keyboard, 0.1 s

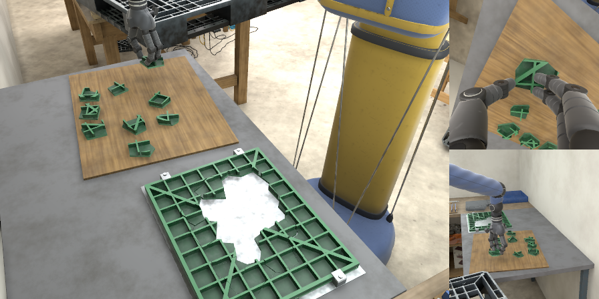R -285 666 1290, 0 100 -1, 77 0 -63, 34, tips 0 -28 176, 15 28 178, -15 28 178. Base. Camera 754, 0 65 76, 100 0 0

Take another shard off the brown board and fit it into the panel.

> d9 s22 q4 x15
